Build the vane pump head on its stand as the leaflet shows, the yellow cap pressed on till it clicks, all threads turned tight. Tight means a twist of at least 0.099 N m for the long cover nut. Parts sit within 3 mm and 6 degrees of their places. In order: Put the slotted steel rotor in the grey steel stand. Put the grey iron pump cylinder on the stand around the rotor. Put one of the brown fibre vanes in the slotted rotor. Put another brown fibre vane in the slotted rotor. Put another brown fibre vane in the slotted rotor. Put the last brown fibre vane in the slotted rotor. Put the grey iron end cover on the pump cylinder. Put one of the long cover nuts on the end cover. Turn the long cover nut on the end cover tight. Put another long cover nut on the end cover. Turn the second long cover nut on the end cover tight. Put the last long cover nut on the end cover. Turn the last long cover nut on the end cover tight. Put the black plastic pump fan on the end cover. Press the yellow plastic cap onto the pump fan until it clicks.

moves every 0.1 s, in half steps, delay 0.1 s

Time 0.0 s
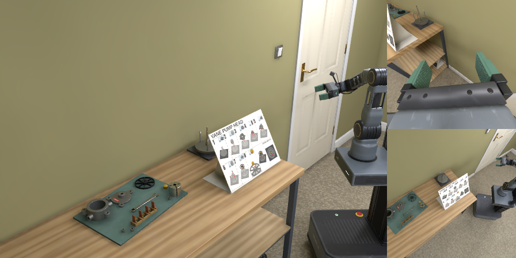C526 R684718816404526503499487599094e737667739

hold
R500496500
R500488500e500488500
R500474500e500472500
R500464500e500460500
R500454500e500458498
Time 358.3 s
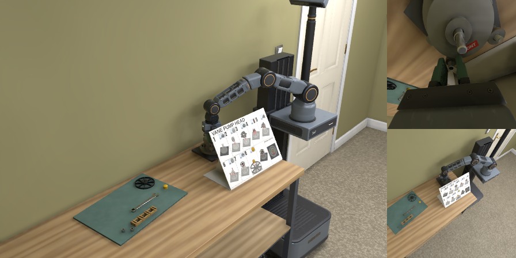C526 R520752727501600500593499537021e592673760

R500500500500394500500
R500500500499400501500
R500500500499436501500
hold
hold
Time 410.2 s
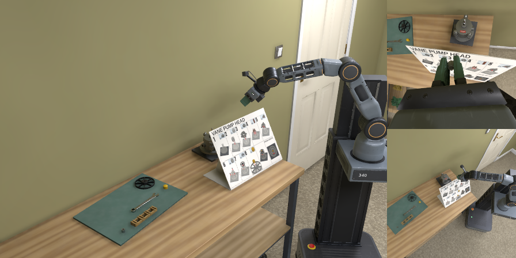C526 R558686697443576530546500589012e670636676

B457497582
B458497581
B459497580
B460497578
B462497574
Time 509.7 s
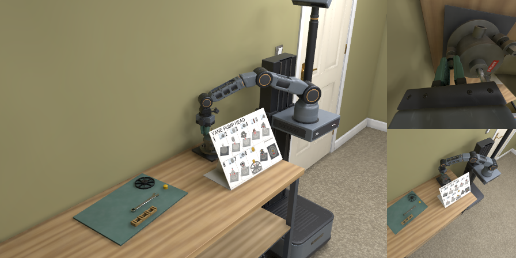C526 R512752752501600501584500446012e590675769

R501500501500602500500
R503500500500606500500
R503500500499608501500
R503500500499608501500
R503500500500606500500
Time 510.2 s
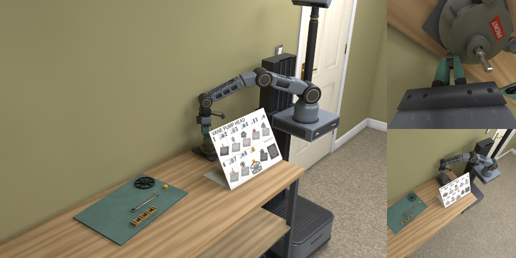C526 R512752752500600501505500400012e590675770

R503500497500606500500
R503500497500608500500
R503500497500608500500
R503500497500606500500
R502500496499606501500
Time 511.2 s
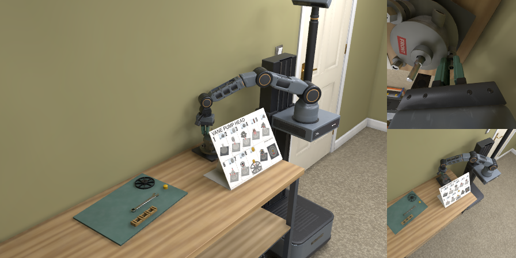C526 R512752753501600501406501535012e590675770

R499500496499600501500
R499500496499564501500
hold
hold
hold
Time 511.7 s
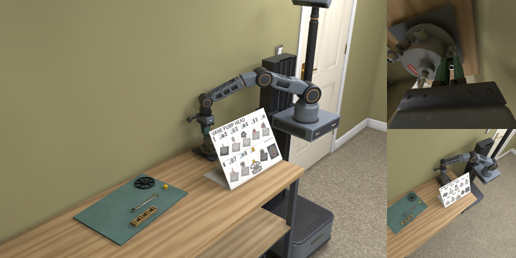C526 R512752752501600501440500580012e590675770

R499500496500500500510
R499500496500500500509
hold
hold
hold
hold
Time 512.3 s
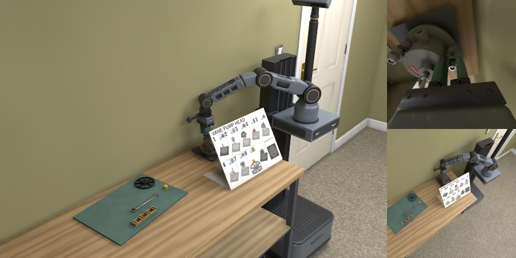C526 R512752752501600501440500580021e590675769

R499500501500478500500
R500500500500438500500
R500500500500410500500
R500500500500400500500
R500500500500400500500
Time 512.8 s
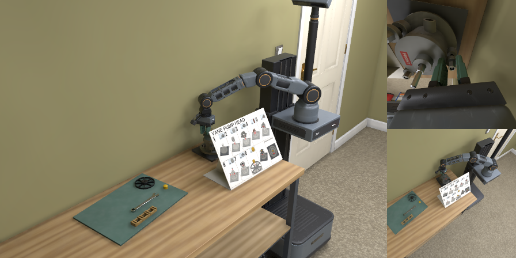C526 R512752752501600501410500543021e590675769

R500500500500400500500
R500500500500398500500
R500500500500398500500
R500500500500400500500
R500498500500400500500
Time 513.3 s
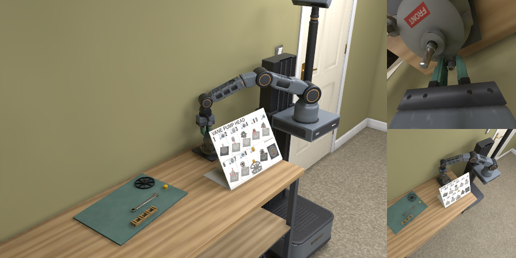C526 R512752752500600501413501452021e590675769

R500498500501400499500
R500500500501400499500
R500502500500400500500
R501500501500400500500
R501498501500400500500
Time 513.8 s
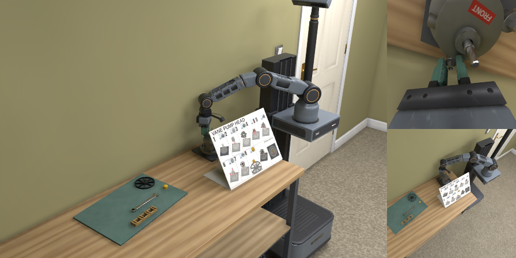C526 R512752752500600501497501400021e590675770

R500500500501398499500
R499500499501398499500
R499500499500400500500
R501500499500400500500
R501500501500400500500
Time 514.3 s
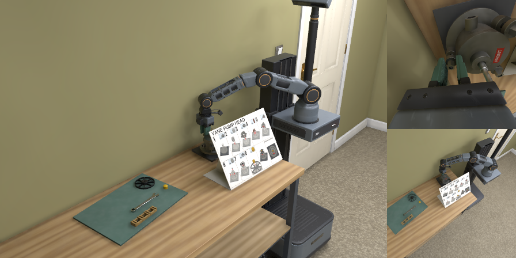C526 R512752752501600501579500439021e590675769

R500500500500422500500
R500500500500462500500
hold
hold
R500498500500500500479
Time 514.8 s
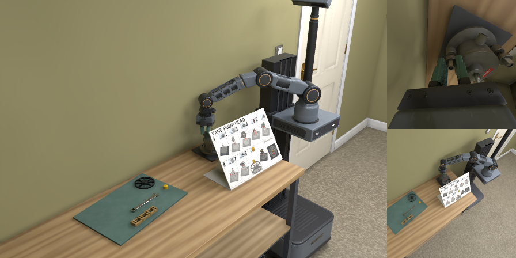C526 R512752752501600500595500470021e590675770

hold
hold
hold
hold
hold
hold
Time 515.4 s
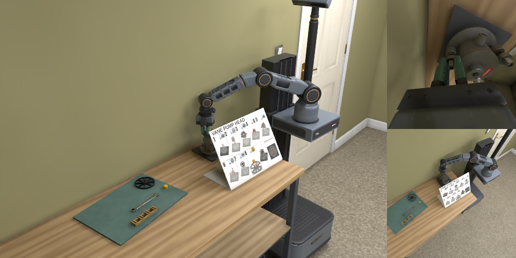C526 R512752752501600500596500470014e590675770

hold
R500500500500522500500
R500500500500562500500
R500500500500592500500
R500500500500600500500
R501500499500600500500
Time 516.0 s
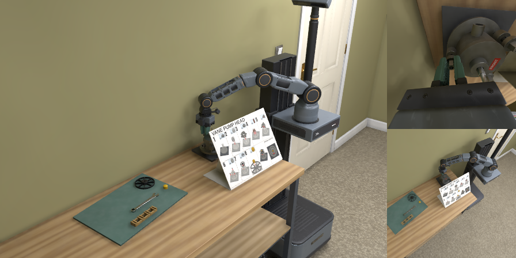C526 R512752752501600501576500436014e590675770

R501500499500600500500
R501500499500600500500
R501500499500600500500
R501500499500602500500
R501500499500602500500
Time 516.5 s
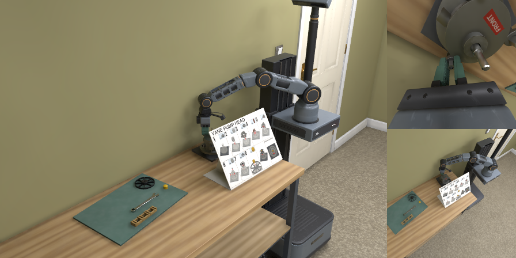C526 R512752752501600501493501400014e590675770

R501500499500600500500
R501500499500600500500
R501500499500600503500
R500500497500600503500
R500500497500600500500
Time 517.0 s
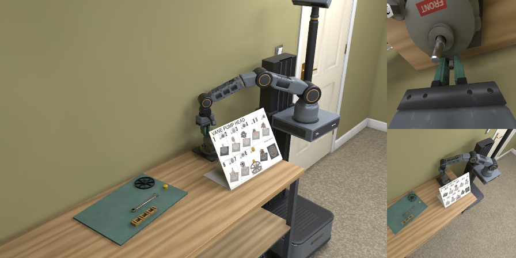C526 R512752752501600501415501447014e590675770

R500500497500602500500
R500500497499602501500
R500500497499600501500
R500500497499600501500
R500500497499600501500
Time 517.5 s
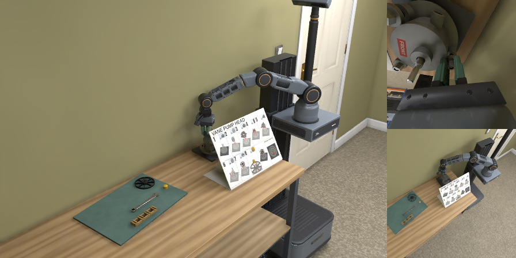C526 R512752752501600501407501538014e590675770

R500500497500578500500
R500500497500538500500
hold
hold
R499500499500500500510
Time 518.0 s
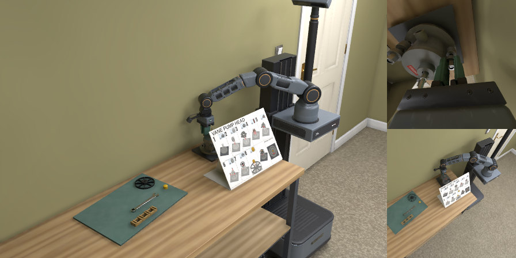C526 R512752752501600501440500580014e590675770

R499500499500500500507
hold
hold
hold
R501500499
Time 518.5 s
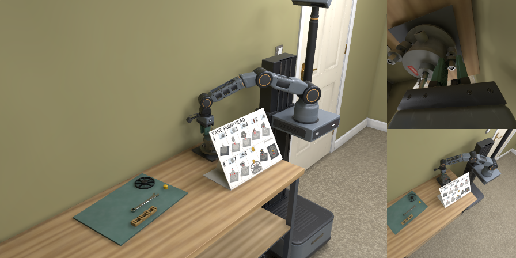C526 R512752752501600501441500581021e590675770

R500500500500492500500
R500500500500456500500
R500500500500416500500
R500500500500398500500
R500500500500394500500
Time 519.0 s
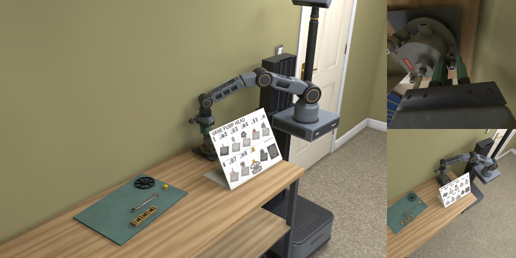C526 R512752752501600501413501549021e590675769

R500500500500394500500
R500500500500394500500
R500500500500394500500
R500500500500394500500
R500498500500396500500
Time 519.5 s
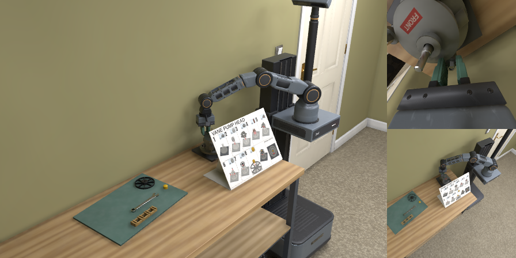C526 R512753752501600501407501463021e590675769

R500498500501396499500
R500500500501394499500
R500502500500394500500
R500500500500394500500
R500498500500394500500
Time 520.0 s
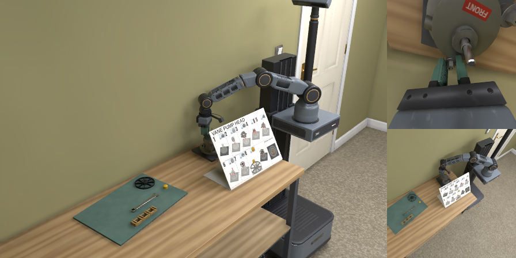C526 R512753752500600501489501401021e590675770

R500500500501394499500
R500500500501394499500
R501500499500394500500
R503500500500402500500
R501500501500438500500
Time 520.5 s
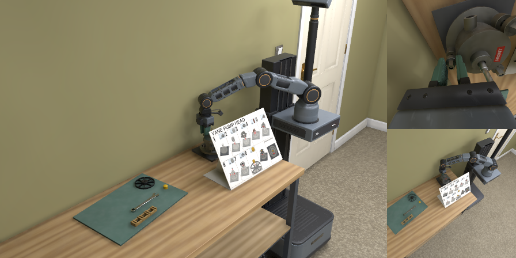C526 R512752752501600501571500429021e590675769

hold
hold
R500500500500500500479
hold
hold
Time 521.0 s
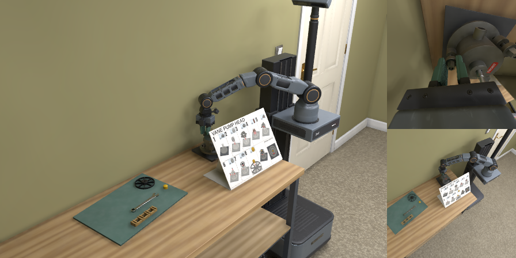C526 R512753752501600500587500452016e590675770

hold
hold
hold
R501498499500508500500
R501498499500544500500
R500498500500584500500
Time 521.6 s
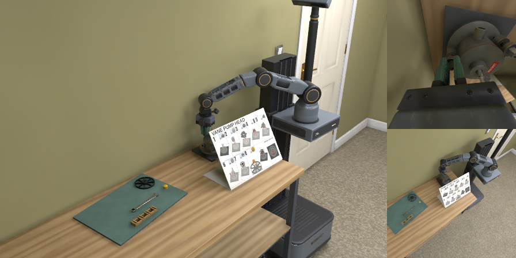C526 R512753752501600500586500449012e590675770

R500498500500602500500
R501498499500606500500
R501498499500606500500
R501498499500606500500
R501498499500604500500
